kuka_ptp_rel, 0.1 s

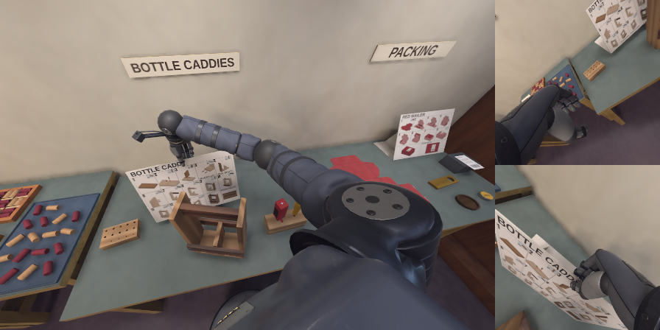R joints 62 23 -53 77 39 -92 54, 644 -151 324, -23 8 -97, 93 -26 -25, 0, tips 15 40 124, 21 53 125, 4 52 125, -12 50 122, -28 52 109. L joints 76 97 -94 103 109 -39 -35, 431 479 314, 0 0 -100, -88 48 0, 38, tips 15 -20 125, 21 -74 125, 4 -73 125, -13 -74 121, -28 -76 109. Torso joints 903. Base. Head -40 47. Camera 112 -51 814, 52 -44 -73, -64 -76 0

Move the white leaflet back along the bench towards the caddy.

R: PTP_REL {A1 0.18, A2 0.21, A3 -0.44, A4 0.03, A5 0.34, A6 0.22, A7 0.21}
L: PTP_REL {A1 0.05, A2 0.05, A3 0.09, A4 0.06, A5 -0.06, A6 -0.12, A7 0.10}
